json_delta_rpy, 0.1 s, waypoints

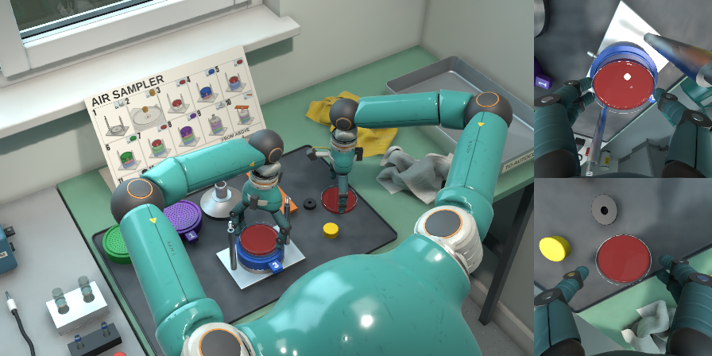R 479 -310 44, -1 0 -100, 86 -51 -1, 98, tips 0 -58 145, 12 57 146, -12 57 146. L 427 -52 86, -7 13 -99, -87 -49 0, 81, tips 0 51 145, 12 -48 146, -12 -47 146. Base. Camera -433 431 1222, 62 -36 -70, -52 -85 -1

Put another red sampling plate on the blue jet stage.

{"right": {"position": {"x": 0.1, "y": 0.0, "z": 0.6}, "rotation": {"roll": -0.1, "pitch": -0.6, "yaw": -0.2}, "thumb": {"thumb_x": 0.0, "thumb_y": 0.7, "thumb_z": 0.8}, "index": {"index_x": 0.0, "index_y": 0.3, "index_z": 0.3}, "middle": {"middle_x": 0.0, "middle_y": 0.1, "middle_z": -0.1}}, "left": {"position": {"x": 0.0, "y": -0.5, "z": -6.0}, "rotation": {"roll": -0.2, "pitch": -0.3, "yaw": 0.1}, "grip": 0.53, "thumb": {"thumb_x": 0.0, "thumb_y": -11.7, "thumb_z": -0.1}, "index": {"index_x": 0.0, "index_y": 9.5, "index_z": -0.1}, "middle": {"middle_x": 0.0, "middle_y": 8.6, "middle_z": -0.1}}, "base": {"forward": -0.1, "left": -0.1, "turn_left": 0.0}}
